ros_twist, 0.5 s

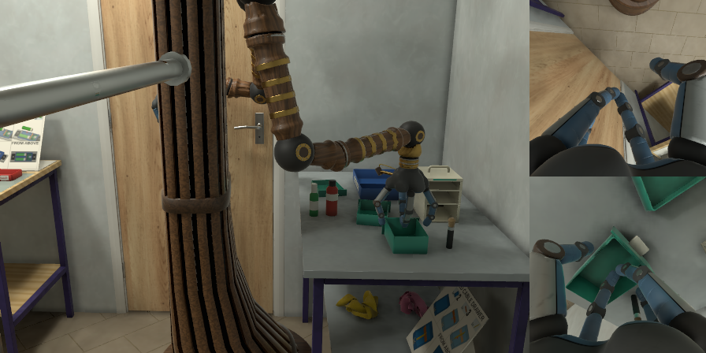R 548 -117 868, -1 0 -100, 100 -9 -1, 118, tips 0 -69 179, 8 0 180, 0 69 179, -9 0 180. L -284 537 1040, 0 0 -100, -5 -100 0, 150, tips 0 85 178, 8 0 181, 0 -85 179, -4 0 181. Base. Camera 44 -1639 1460, 4 96 -28, 100 -4 -1

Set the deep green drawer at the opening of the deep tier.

right_twist: {linear: {x: 0.000, y: -0.001, z: -0.024}, angular: {x: 0.00, y: 0.00, z: 0.00}}
right_gripper: {position: 0.100}
right_thumb: {thumb_x: 0.000, thumb_y: 0.014, thumb_z: 0.000}
right_index: {index_x: 0.000, index_y: 0.000, index_z: 0.000}
right_middle: {middle_x: 0.000, middle_y: -0.013, middle_z: 0.000}
right_ring: {ring_x: 0.000, ring_y: 0.000, ring_z: 0.000}
left_twist: {linear: {x: 0.000, y: 0.000, z: 0.000}, angular: {x: 0.00, y: 0.00, z: 0.00}}
left_gripper: {position: 0.150}
left_thumb: {thumb_x: 0.000, thumb_y: 0.000, thumb_z: 0.000}
left_index: {index_x: 0.000, index_y: 0.000, index_z: 0.000}
left_middle: {middle_x: 0.000, middle_y: 0.000, middle_z: 0.000}
left_ring: {ring_x: 0.000, ring_y: 0.000, ring_z: 0.000}
cmd_vel: {linear: {x: 0.000, y: 0.000}, angular: {z: 0.000}}
